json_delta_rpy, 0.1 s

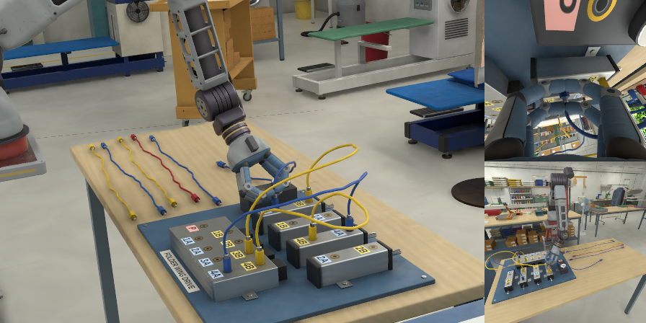R 727 -191 65, 24 -58 -78, 97 16 18, 0, tips 18 -5 131, 18 4 131, -18 8 128, -18 -8 128. Base. Camera 151 -1615 661, 32 89 -31, 93 -36 -7

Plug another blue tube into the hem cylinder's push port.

{"arm": {"position": {"x": -0.2, "y": 0.3, "z": 1.9}}}
